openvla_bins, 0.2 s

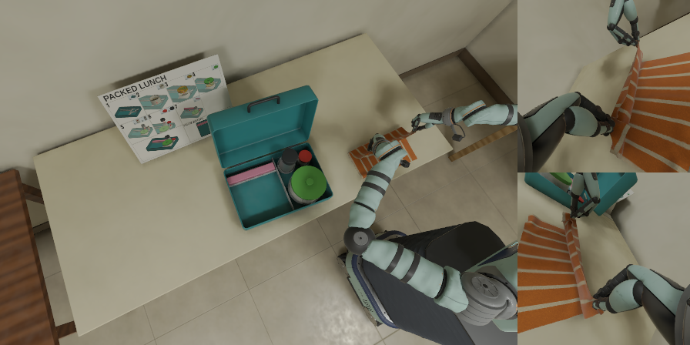R 632 -178 1096, -5 32 95, -88 -46 10, 0, tips 12 33 105, 18 41 105, 4 41 106. L 438 -91 1057, -5 31 95, -17 93 -32, 0, tips 12 -39 104, 20 -41 105, 4 -38 104. Base. Camera 1823, 5 -32 -95

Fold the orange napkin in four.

128 129 128 128 128 128 0 128 128 128 128 128 128 128 128 128 128 128 128 128 128 128 0 128 128 128 128 128 128 128 128 128 128 128 128
